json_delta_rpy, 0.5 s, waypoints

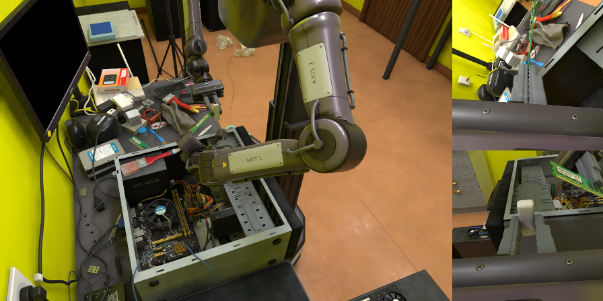R 164 -43 211, 1 98 -21, 100 -1 0, 18. L 284 54 215, -2 -94 -33, -54 29 -79, 0. Base. Camera 425 773 901, -24 -65 -72, -94 35 0

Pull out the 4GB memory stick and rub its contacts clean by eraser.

{"right": {"position": {"x": -0.2, "y": 0.3, "z": 0.1}, "grip": 0.08}, "left": {"position": {"x": -0.8, "y": -10.8, "z": -27.1}, "rotation": {"roll": 3.4, "pitch": -29.7, "yaw": -12.7}}, "base": {"forward": 0.2, "left": 0.0, "turn_left": 0.0}}
